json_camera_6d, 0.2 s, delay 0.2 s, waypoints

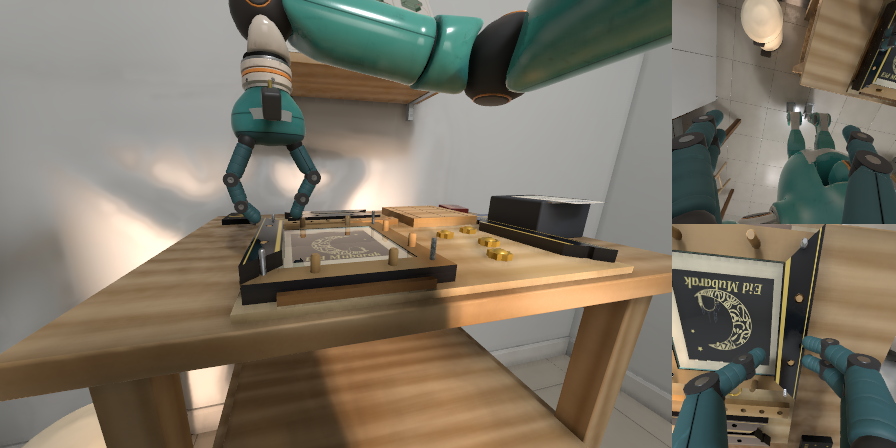R -84 -20 312, 0 98 22, -94 8 -34, 40, tips 0 -29 145, 12 28 146, -12 28 146. L -278 -160 50, 0 97 22, 93 -8 36, 126, tips 0 75 145, 12 -74 147, -12 -74 147. Base. Camera 926, 0 -97 -22
{"right": {"position": [-0.084, -0.020, 0.312], "rotation": [0.348, 0.204, -0.915, -0.938, 0.080, -0.339], "gripper": 0.040, "thumb": [0.000, -0.029, 0.145], "index": [0.012, 0.028, 0.146], "middle": [-0.012, 0.028, 0.146]}, "left": {"position": [-0.278, -0.160, 0.050], "rotation": [-0.371, -0.209, 0.905, 0.929, -0.083, 0.361], "gripper": 0.126, "thumb": [0.000, 0.075, 0.145], "index": [0.012, -0.074, 0.147], "middle": [-0.012, -0.074, 0.147]}, "base": [0.000, 0.000, 0.000]}

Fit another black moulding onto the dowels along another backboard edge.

{"right": {"position": [-0.050, -0.043, 0.389], "rotation": [0.868, 0.105, -0.485, -0.496, 0.194, -0.846], "gripper": 0.043, "thumb": [0.000, -0.030, 0.145], "index": [0.012, 0.029, 0.146], "middle": [-0.012, 0.028, 0.146]}, "left": {"position": [-0.277, -0.159, 0.051], "rotation": [-0.371, -0.208, 0.905, 0.929, -0.083, 0.361], "gripper": 0.126, "thumb": [0.000, 0.075, 0.145], "index": [0.012, -0.074, 0.147], "middle": [-0.012, -0.074, 0.147]}, "base": [-0.001, 0.000, 0.000]}
